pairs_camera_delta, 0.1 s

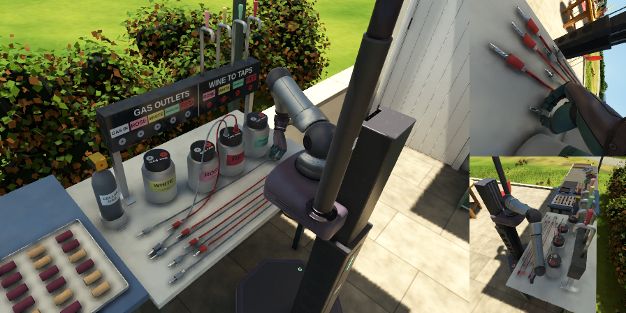R 189 2 1580, -50 71 50, 37 69 -62, 11, tips 14 33 124, 23 58 125, 6 60 125, -10 40 62, -21 39 56. Base. Camera 993, 5 -78 -62

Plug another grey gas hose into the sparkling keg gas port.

position x=-1 y=+2 z=+1 rotation rx=+0.1 ry=-0.1 rz=+0.0 grip=-11 thumb thumb_x=+2 thumb_y=+14 thumb_z=-4 index index_x=-1 index_y=-7 index_z=-3 middle middle_x=+0 middle_y=-6 middle_z=-3 ring ring_x=+0 ring_y=+1 ring_z=-3 little little_x=+0 little_y=+0 little_z=-2 | base forward=+0 left=+0 turn_left=+0.0
